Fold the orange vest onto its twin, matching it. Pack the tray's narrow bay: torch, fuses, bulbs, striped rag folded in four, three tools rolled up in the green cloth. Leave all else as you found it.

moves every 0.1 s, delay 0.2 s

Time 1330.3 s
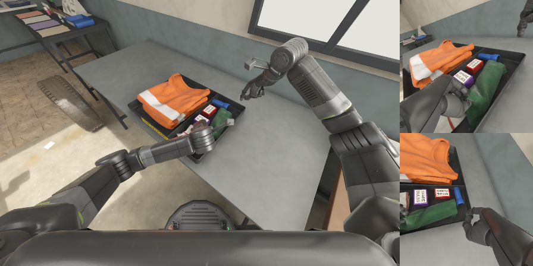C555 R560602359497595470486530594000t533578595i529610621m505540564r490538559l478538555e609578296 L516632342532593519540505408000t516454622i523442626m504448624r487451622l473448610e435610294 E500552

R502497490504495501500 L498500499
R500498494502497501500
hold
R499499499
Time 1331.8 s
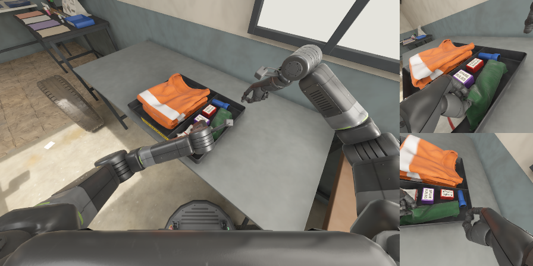C555 R561601355497597477475521595000t533578595i529610621m505540564r490538559l478538555e616580288 L515633342532593519540505408000t516454622i523442626m504448624r487451622l473448610e435610293 E500552

Lt500517503i499493500m500487502r501490500l500486500
Lt499520503i499493500m500488502r500492500
Lt500513502
Lt500504500i500499500m500498500r500497500
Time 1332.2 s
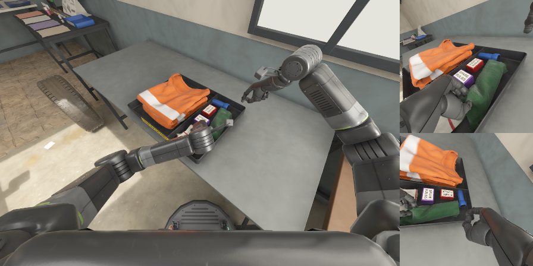C555 R561601355497597477475521595000t533578595i529610621m505540564r490538559l478538555e616580289 L515633342532593519540505408007t515461623i521439625m504440625r488438622l472437610e435610293 E500552

Lt500499500m500501500
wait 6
L498497499t500505500i500495500m500495500r500495500l500494500
L496495499t500507500i500493500m500493500r500493500l500493500
L493492498
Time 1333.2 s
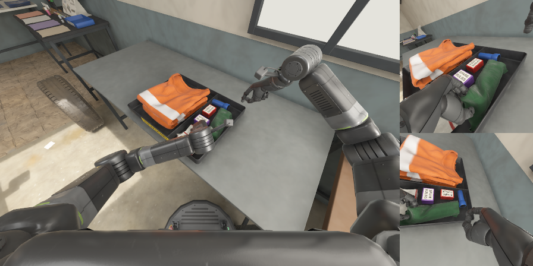C555 R561601355497597477475521595000t533578595i529610621m505540564r490538559l478538555e616580289 L515633342532593519540505408023t515472624i521434625m504434626r488434622l472432610e435610294 E500552

L491490497
L490486498500502500500e490493504
L490484498500504500500e488491506
L490482499500507501500
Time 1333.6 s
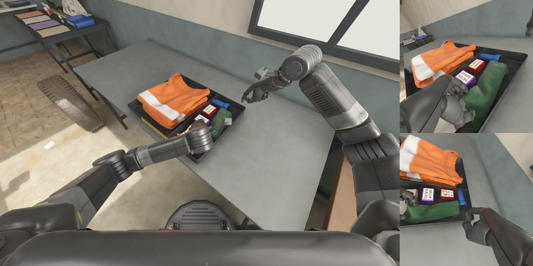C555 R561601355497597477475521595000t533578595i529610621m505540564r490538559l478538555e616580288 L513631342532593519540505408036t515478624i521428625m504428626r488427622l472426610e433610294 E500552

L491482498500509502500
L491481499500509502500
L491482499500509502500
L490482500500509502500
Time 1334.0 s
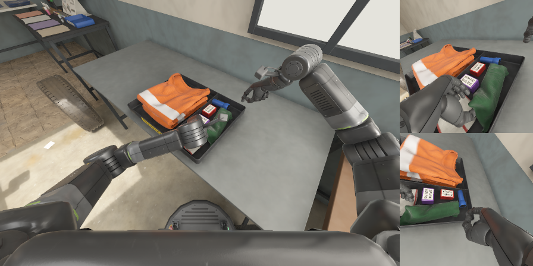C555 R561601355497597477475521595000t533578595i529610621m505540564r490538559l478538555e616580288 L510624341532593516532505405036t515479624i521428625m504428626r488427622l472426610e428606296 E500552

L490482500500510502500
L490482501500509502500
L490483501500509503500
L490484501500509503500
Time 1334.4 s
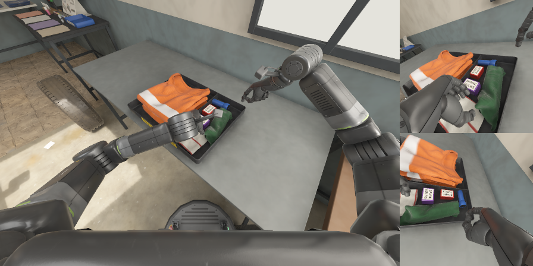C555 R561601355496597477475521595000t533578595i529610621m505540564r490538559l478538555e616580288 L506617341531594512518506402036t515479624i521428625m504428626r488427622l472426610e421600298 E500552

L491484501500510503500
L491485501500510503500e486485503
L491485501501509502500e487485503
L491486501501509502500
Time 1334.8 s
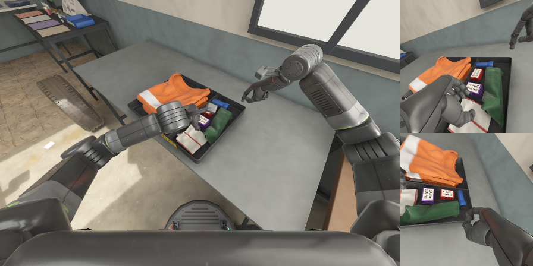C555 R561601355497597477475521595000t533578595i529610621m505540564r490538559l478538555e616580288 L502611342529596508505507400036t515479624i521428625m504428626r488427622l472426610e417595299 E500552

L492487501501509503500
L492487502501509503500
L492487502501509502500
L493490502501508502500
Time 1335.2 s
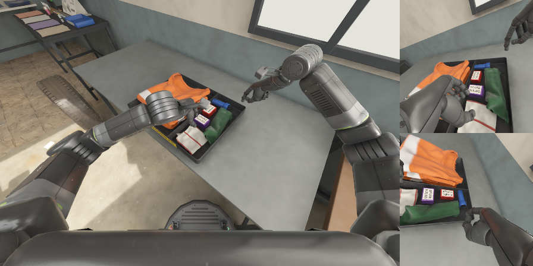C555 R561601355497597477475521595000t533578595i529610621m505540564r490538559l478538555e617580288 L499605343526597505492508401036t515479624i521428625m504428626r488427622l472426610e412590300 E500552

L494491502501507502500
L496494501501505502500
L497495501501504501500
L498497500
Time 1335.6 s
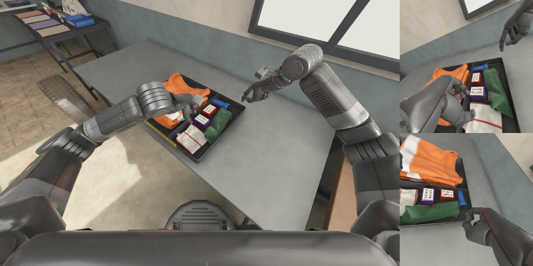C555 R561601355497597477475521595000t533578595i529610621m505540564r490538559l478538555e617580288 L496602344523597504481509402036t515479624i521428625m504428626r488427622l472426610e409587300 E500552

hold
hold
hold
hold
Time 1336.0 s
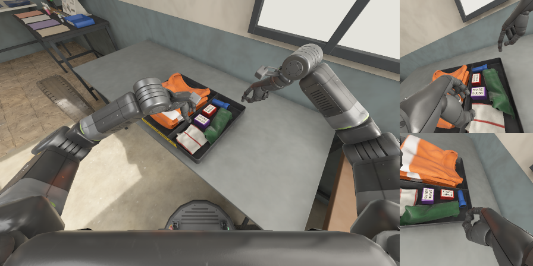C555 R561601355497597477475521595000t533578595i529610621m505540564r490538559l478538555e617580288 L496601344523597504478509403036t515479624i521428625m504428626r488427622l472426610e408587299 E500552

Rt500498502i499500500
Rt499484516i497499501m500498512r500498505l500499501
Rt494457530i495498503m500509540r499499529l501496514
Rt489432527i494496503m499541556r497525556l500506539
Rt486435513i495497502m500564544r497562554l496540551
Rt488451499m499554519r498562530l495567531
Rt493474496m498528502r500539506l495554507
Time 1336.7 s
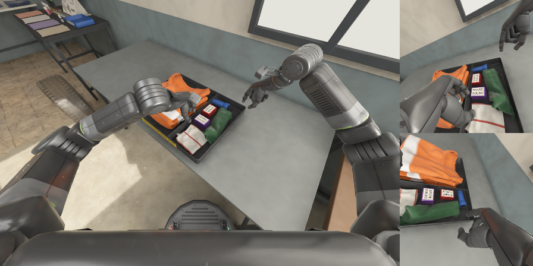C555 R561601355497597477475521595027t527537624i524608623m505550607r490538592l477532574e617580288 L496601344523597504478509403036t515479624i521428625m504428626r488427622l472426610e408587299 E500552

Rm499510499r500516498
Rr500509499l499511495
Rr500506499
R500498498501501500500 L497498498t500505500i500495500m500495500r500495500l501495500
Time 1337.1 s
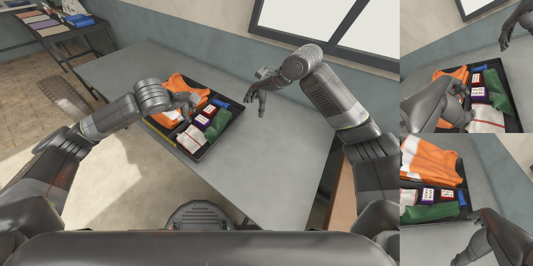C555 R561601355497597477475521595096t516489623i521606624m504605626r488601622l473598605e617580288 L496601344523597504478509403036t515479624i521428625m504428626r488427622l472426610e408587299 E500552

R502497495 L493496498500499501500t500511500i500490500m500490500r500489500l501489500
R504495490502502500500 L488494497500497502500t500515500i500485500m500485500r500485500l500485499
R507493485503503499500 L483492496500496503500t500517500i500483500m500483500r500484500l500485497
R508492482504504499500 L478490495499495504500t500517500i500484500m500483500r500484499l500486495
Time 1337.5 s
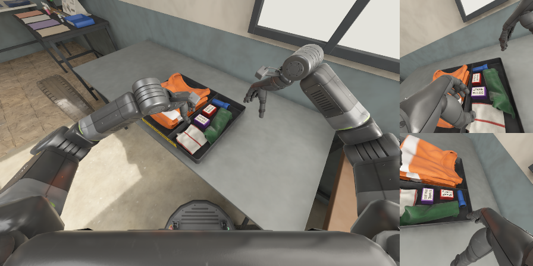C555 R561601354496598478476520595096t516488623i521606624m504606625r488607622l472604602e617580288 L495601344522597504479509403046t515483625i521423625m504423626r488422622l473420610e408586299 E500552

R510491478505505499500 L472489494499495505500t500517499i500484499m500483500r500485499l500488494
R511491477505505500500 L469489494499494505500t500512498i500489498m500488499l499491495
R511492476504505499500 L468490493499495505500r500493500
R510493477504505499500 L467492493499495505500r500496500e479487488
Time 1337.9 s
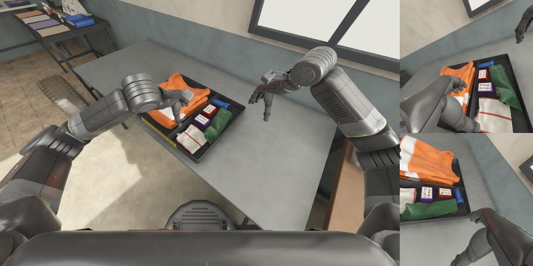C555 R565598347496599485482514597096t516488623i521606624m504606625r488607622l472604602e624579279 L485597342516599505485507401096t515508624i521397625m504398626r488399621l472399604e402582297 E500552

R509495477504505499500 L466495493499496505500l500499500
R509495478504504499500 L465496492498496504500
R509496478503504499500 L466498491498497504500l501501501
R508495480503504499500 L466497492499497503500l500501500
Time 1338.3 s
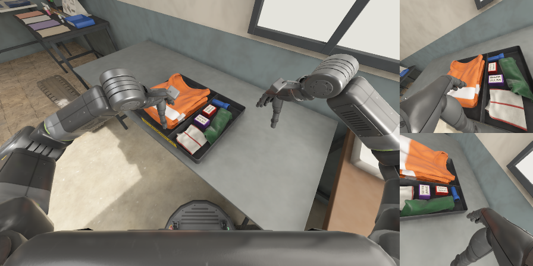C555 R569596339496599490488509599096t516488623i521606624m504606625r488607622l472604602e629577273 L473595341510599505491506401096t515512623i521399626m504394625r488394621l471395602e396579294 E500552

R508496480503504499500 L467498492499497503500
R507497480502504499500 L466498492499497503500
R507497481502503499500 L466498492498498503500
R507497482502503499500 L467498491499498503500
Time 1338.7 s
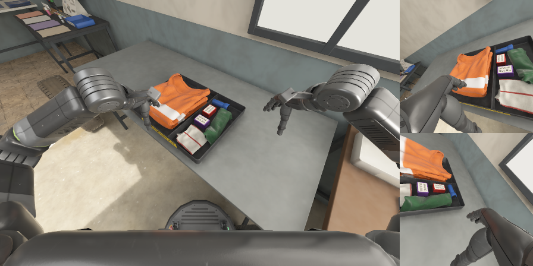C555 R572595332497600495494505600096t516488623i521606624m504606625r488607622l472604602e634574265 L460594338506600503495503400096t515512623i521399626m504394625r488393621l472398604e387576285 E500552

R507497483502503498500 L467498491499498502500
R505498484502503499500 L469499492499499502500
R504498487501502499500 L472499493499499502500
R503499490501501499500 L478499494
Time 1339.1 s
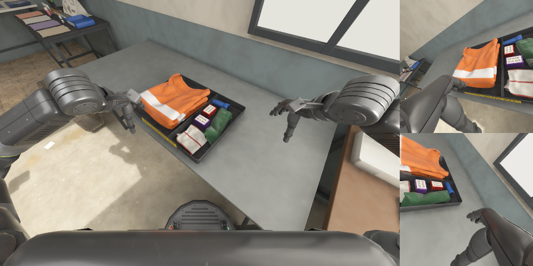C555 R575594324499600498499502600096t516488623i521606624m504606625r488607622l472604602e638569257 L447594334502600502498502400096t515512623i521399626m504394625r488393621l472399604e379572275 E500552

R503500493 L484500495
R502500496500501500500 L490499498
L496500499499500500500
L499500500
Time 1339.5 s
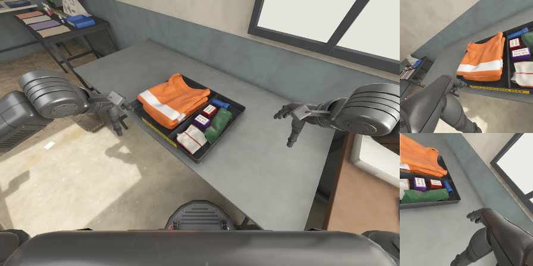C555 R577594320500600500501500600096t516488623i521606624m504606625r488607622l472604602e640564251 L437594332500600501499501400096t515512623i521399626m504394625r488393621l472399604e373567264 E500552

hold
hold
hold
hold
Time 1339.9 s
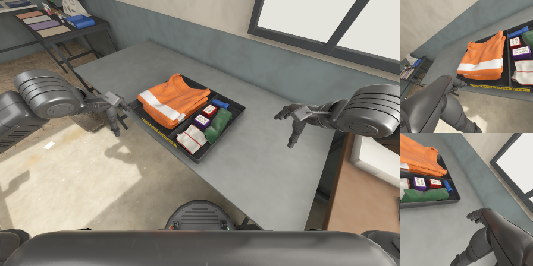C555 R577594320500600500501500600096t516488623i521606624m504606625r488607622l472604602e640564251 L436594332500600500499500400096t515512623i521399626m504394625r488393621l472399604e373567264 E500552

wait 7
Ll500497498
hold
L500500502
R501500501
hold
hold
hold
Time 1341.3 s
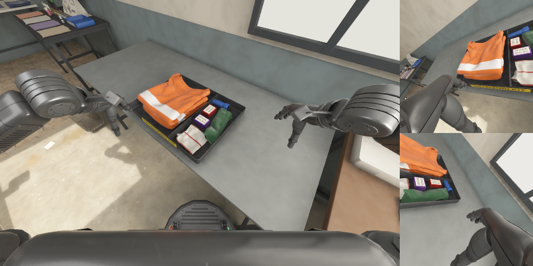C555 R577594320500600500501500600096t516488623i521606624m504606625r488607622l472604602e640564251 L436594332500600500499500400096t515512623i521399626m504394625r488393621l473399604e373567265 E500552

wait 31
Li500496499
hold
hold
hold
hold
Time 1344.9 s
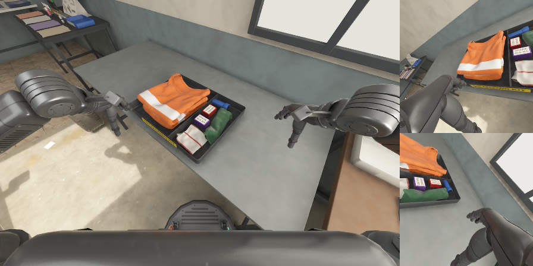C555 R577594320500600500501500600096t516488623i521606624m504606625r488607622l472604602e640564251 L436594332500600500499500400096t515512623i521395625m504394625r488393621l473398603e373567265 E500552

hold
hold
hold
hold
